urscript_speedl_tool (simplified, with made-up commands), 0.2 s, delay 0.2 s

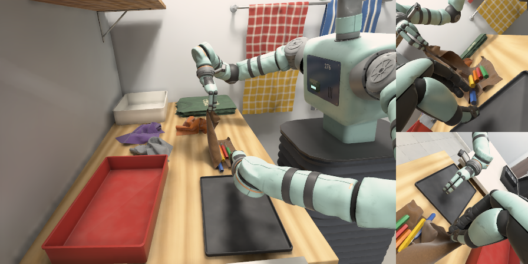R 38 280 786, 0 100 0, 12 0 -99, 0, tips 10 33 105, 18 39 104, 3 42 105. L 101 416 591, -6 86 50, 10 50 -86, 24, tips 12 -21 104, 18 -58 105, 4 -58 105. Base. Camera 1258, -2 43 90, 100 5 0

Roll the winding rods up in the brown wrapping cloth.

right: speedl(in_tool([-0.107, -0.014, 0.049, -0.02, 0.00, 0.03]), a=5)
right: rq_move(255)
right: set_thumb([0.000, 0.000, 0.000])
right: set_index([0.000, 0.000, 0.000])
right: set_middle([0.000, 0.000, 0.000])
left: speedl(in_tool([0.000, 0.000, 0.000, 0.00, 0.00, 0.00]), a=5)
left: rq_move(178)
left: set_thumb([0.000, 0.000, 0.000])
left: set_index([0.000, 0.000, 0.000])
left: set_middle([0.000, 0.000, 0.000])
set_base([0.000, 0.000, 0.00])
